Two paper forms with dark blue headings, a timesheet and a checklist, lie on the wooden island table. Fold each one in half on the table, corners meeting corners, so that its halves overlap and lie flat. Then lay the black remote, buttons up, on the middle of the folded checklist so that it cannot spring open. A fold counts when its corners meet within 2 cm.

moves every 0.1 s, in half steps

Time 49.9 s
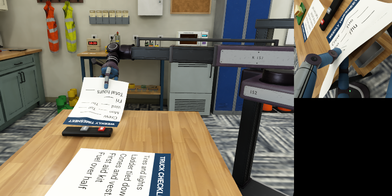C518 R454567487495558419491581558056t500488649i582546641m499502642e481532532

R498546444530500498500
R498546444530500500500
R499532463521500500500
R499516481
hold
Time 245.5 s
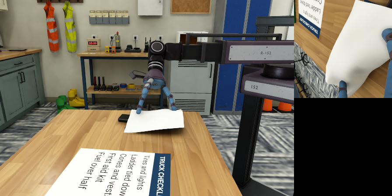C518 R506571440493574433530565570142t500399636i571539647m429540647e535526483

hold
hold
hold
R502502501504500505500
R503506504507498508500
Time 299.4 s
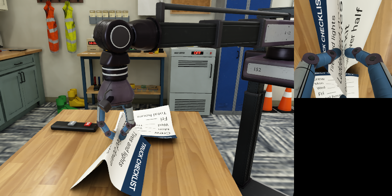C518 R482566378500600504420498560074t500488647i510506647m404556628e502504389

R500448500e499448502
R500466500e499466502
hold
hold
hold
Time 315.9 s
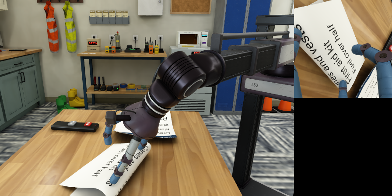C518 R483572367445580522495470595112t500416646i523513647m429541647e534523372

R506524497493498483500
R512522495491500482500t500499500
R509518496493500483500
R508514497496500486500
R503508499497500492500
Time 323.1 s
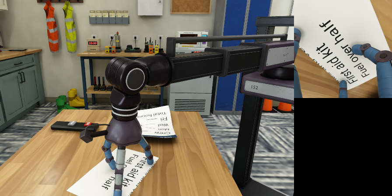C518 R485587367493600505501495600113t500415646i523513647m429541647e509526380

R498490499e509488500
R499474497e509472500
R501454498e510458498
R502446501e507448499
R500452500e504452502
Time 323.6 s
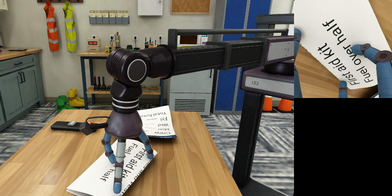C518 R485581367492600505501495600113t500415646i523513647m429541647e510519379

R500470500e501470503
R500488500
hold
hold
hold
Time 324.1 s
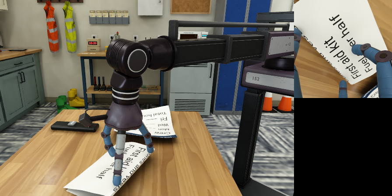C518 R485577367491599506501494600113t500415646i523513647m429541647e510516379

hold
R504500527500494500500
R507500551500488500500
R506498548500488500500
R504498527
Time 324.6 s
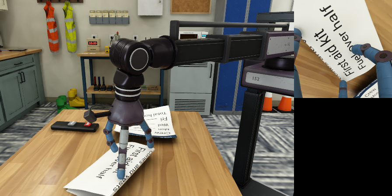C518 R486577374491599505496495600113t500415646i523513647m429541647e512516385

hold
hold
hold
hold
R501506498
R500518500e501518498
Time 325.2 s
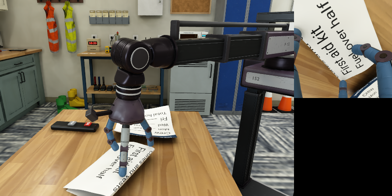C518 R486577374491599505495494600113t500415646i523513647m429541647e512516386

R500536500e500534500
R500548500e500548500
R500548500e500548500
R500534500e500534500
hold
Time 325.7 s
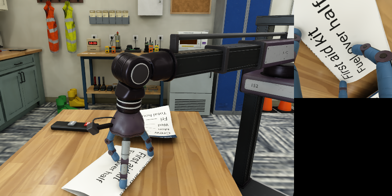C518 R486586374491599505495494600113t500415646i523513647m429541647e512524386

R500504500
hold
hold
hold
hold
R500502500
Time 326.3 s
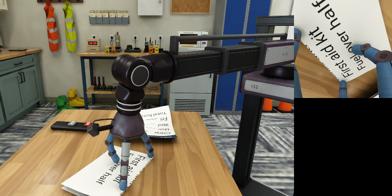C518 R486586374491599505495494600113t500415646i523513647m429541647e512525386

hold
hold
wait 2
R500502500
hold
R500504500
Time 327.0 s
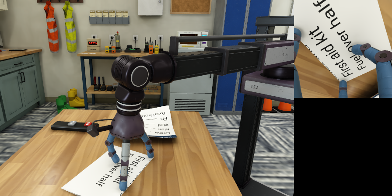C518 R486586374492600505495495600113t500415646i523513647m429541647e512525386

hold
hold
hold
Rm500500499
hold
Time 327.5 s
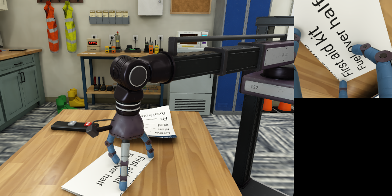C518 R486587374493600504495495600113t500415646i523513647m429541646e511526386

hold
hold
hold
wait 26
R499496497
R499486497e506484494
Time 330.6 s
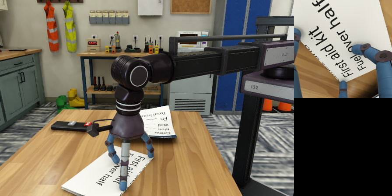C518 R486587374492600504495496600113t500415646i523513647m429541646e511526387

R499468497e506468494
R500454500e504454497
R502452501m500500501e503452499
R500464500e502464501
R500482500
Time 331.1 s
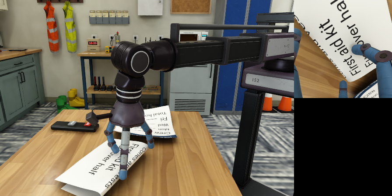C518 R486578374491599505495494600113t500415646i523513647m429542647e512517386

hold
hold
hold
hold
hold
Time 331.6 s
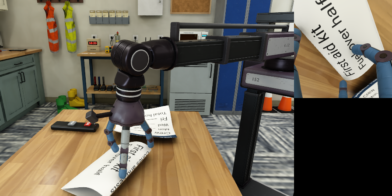C518 R486578374491599505495494600113t500415646i523513647m429541647e512517386

hold
hold
hold
R500500500
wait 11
R500496500
R500486500e500486500
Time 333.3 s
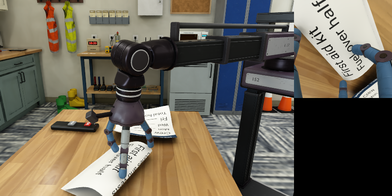C518 R486578374491599505495494600113t500415646i523513647m429541647e512517386

R500472500e500472500
R500466500e500466500
R500472500e500472500
hold
hold
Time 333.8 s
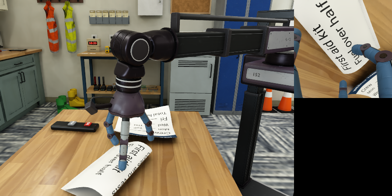C518 R486572374491599505495494600113t500415646i523513647m429541647e512511386

hold
R504502518500504500500t500506501i525515501m503498500
R511502540498510499500t500512501i533519500m508495500
R520500569497518496500t500514500m509494500
R526500588496522495500t500515499m509495499
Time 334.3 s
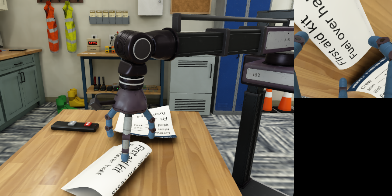C518 R489573382493600505502496600120t500429647i552530648m438536647e513511392

R528500601496526495500t500509499m508495499
R529502604496526495500t500505500i497498500m502499501
R531500604497526494500t500509501i488493500m509495502
R529500604498526495500t500499500i499499500m503498500
R529500604498528495500t500505500i494497500m511494500
